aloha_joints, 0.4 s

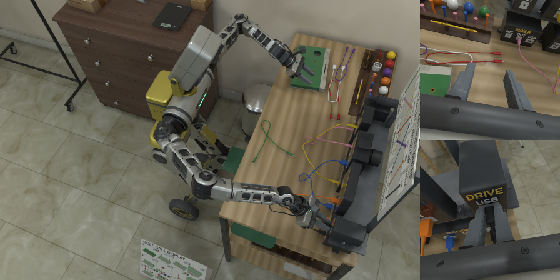R joints 107 38 -122 63 76 -29 -136, 733 -321 988, 82 -2 -57, -2 -100 0, 15. L joints 74 83 -67 122 54 -54 -132, 513 347 1006, 82 -2 -57, -2 -100 0, 45. Torso joints 346. Base. Camera 581 -848 2292, -26 47 -84, 93 37 -7
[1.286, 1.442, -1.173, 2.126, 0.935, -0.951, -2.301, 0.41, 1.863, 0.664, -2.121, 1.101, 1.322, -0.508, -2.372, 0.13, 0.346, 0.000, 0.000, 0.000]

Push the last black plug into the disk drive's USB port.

[1.127, 1.381, -1.225, 1.996, 0.617, -0.592, -2.177, 0.72, 1.865, 0.662, -2.120, 1.100, 1.335, -0.518, -2.384, 0.26, 0.346, 0.000, 0.000, 0.000]
